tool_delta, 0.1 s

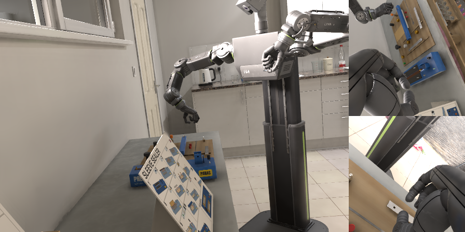R 50 391 1800, -2 100 0, 100 3 -9, 8, tips 14 25 91, 15 54 92, 5 37 63, -8 34 56, -18 33 50. L 354 109 1244, -42 82 -39, 42 -21 -88, 0, tips 15 -31 90, 16 -48 92, 5 -37 63, -9 -34 56, -18 -33 50. Base. Camera 535, -2 18 98, 99 13 0

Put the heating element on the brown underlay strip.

R501503538500500500501t500500500i500500500m500500500r500500500l500500500 L500500499500500500501t500500500i499500500m500500500r500501500l500500501 B500500500
